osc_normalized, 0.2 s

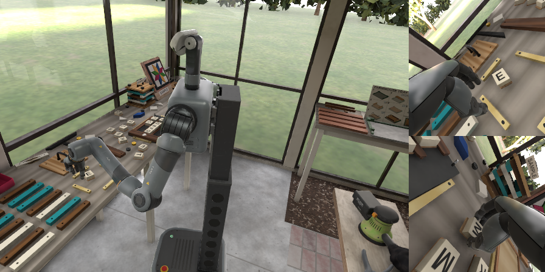R 259 -804 883, -8 -34 -94, 97 -25 0, 35, tips 17 20 123, 26 72 124, 6 72 124, -13 40 64. L 551 120 935, 0 0 -100, -81 59 0, 45, tips 17 -16 124, 26 -77 125, 6 -78 125, -13 -40 67. Base. Camera -53 1026 1744, 3 -86 -51, -99 -8 8

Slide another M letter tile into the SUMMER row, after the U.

[0.018, 0.023, 0.177, 0.000, 0.000, 0.069, 0.58, 0.001, 0.008, -0.004, -0.003, -0.007, -0.001, 0.000, -0.014, -0.003, 0.000, 0.000, -0.016, 0.000, 0.000, 0.000, 0.000, 0.000, 0.000, 0.07, 0.000, 0.000, 0.000, 0.000, 0.000, 0.000, 0.000, 0.000, 0.000, 0.000, 0.000, 0.000, 0.000, 0.000, 0.000]
